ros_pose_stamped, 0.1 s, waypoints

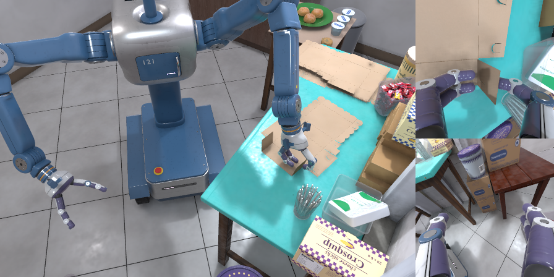R 590 -300 677, 59 65 -48, 63 -74 -24, 126, tips 0 -75 146, 12 74 147, -12 74 147. L 604 414 730, 38 23 -90, 77 46 44, 30, tips 0 24 129, 12 -23 130, -12 -23 130. Camera 1124 27 1618, -61 9 -78, 17 98 -2
right_pose: {position: {x: 0.5900, y: -0.2997, z: 0.6770}, orientation: {x: -0.826, y: -0.238, z: -0.434, w: 0.268}}
right_gripper: {position: 0.1261}
right_thumb: {thumb_x: 0.0000, thumb_y: -0.0749, thumb_z: 0.1456}
right_index: {index_x: 0.0115, index_y: 0.0736, index_z: 0.1467}
right_middle: {middle_x: -0.0115, middle_y: 0.0736, middle_z: 0.1467}
left_pose: {position: {x: 0.6036, y: 0.4142, z: 0.7299}, orientation: {x: 0.482, y: 0.847, z: 0.198, w: 0.110}}
left_gripper: {position: 0.0301}
left_thumb: {thumb_x: 0.0000, thumb_y: 0.0244, thumb_z: 0.1291}
left_index: {index_x: 0.0115, index_y: -0.0227, index_z: 0.1304}
left_middle: {middle_x: -0.0115, middle_y: -0.0229, middle_z: 0.1302}

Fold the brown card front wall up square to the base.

right_pose: {position: {x: 0.5900, y: -0.2997, z: 0.6773}, orientation: {x: -0.826, y: -0.240, z: -0.435, w: 0.268}}
left_pose: {position: {x: 0.6036, y: 0.4126, z: 0.7732}, orientation: {x: 0.442, y: 0.875, z: 0.166, w: 0.103}}
left_gripper: {position: 0.0431}
left_thumb: {thumb_x: 0.0000, thumb_y: 0.0304, thumb_z: 0.1291}
left_index: {index_x: 0.0115, index_y: -0.0297, index_z: 0.1304}
left_middle: {middle_x: -0.0115, middle_y: -0.0299, middle_z: 0.1302}
